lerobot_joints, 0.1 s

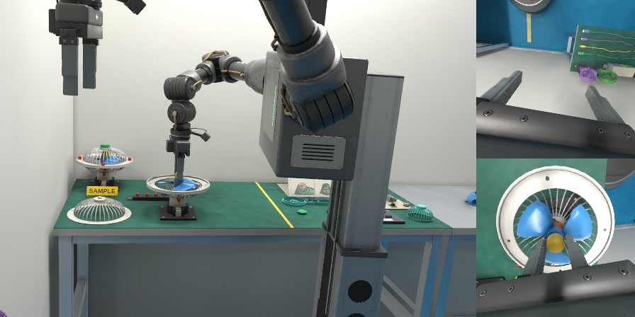R joints 99 65 -117 130 -73 -9 140, 366 -400 941, 0 0 -100, -22 98 0, 35. L joints -30 146 40 90 -84 46 127, 497 392 1292, 0 0 -100, 0 100 0, 110. Torso joints 795. Base. Camera 300 1204 1368, -8 -97 -22, -100 6 7
{"right_j1.pos": 99.4, "right_j2.pos": 65.2, "right_j3.pos": -116.8, "right_j4.pos": 129.7, "right_j5.pos": -73.3, "right_j6.pos": -8.6, "right_j7.pos": 139.7, "right_grip.pos": 32, "left_j1.pos": -30.3, "left_j2.pos": 146.4, "left_j3.pos": 39.8, "left_j4.pos": 89.7, "left_j5.pos": -83.7, "left_j6.pos": 46.1, "left_j7.pos": 126.7, "left_grip.pos": 100, "t1.pos": 795.0, "forward.pos": 0.0, "left.pos": 0.0, "turn_left.pos": 0.0}

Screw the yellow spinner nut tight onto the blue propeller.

{"right_j1.pos": 102.4, "right_j2.pos": 65.2, "right_j3.pos": -118.9, "right_j4.pos": 130.3, "right_j5.pos": -73.0, "right_j6.pos": -7.3, "right_j7.pos": 107.6, "right_grip.pos": 32, "left_j1.pos": -29.7, "left_j2.pos": 147.3, "left_j3.pos": 39.3, "left_j4.pos": 88.4, "left_j5.pos": -84.5, "left_j6.pos": 47.1, "left_j7.pos": 125.2, "left_grip.pos": 100, "t1.pos": 786.8, "forward.pos": 0.0, "left.pos": 0.0, "turn_left.pos": 0.0}
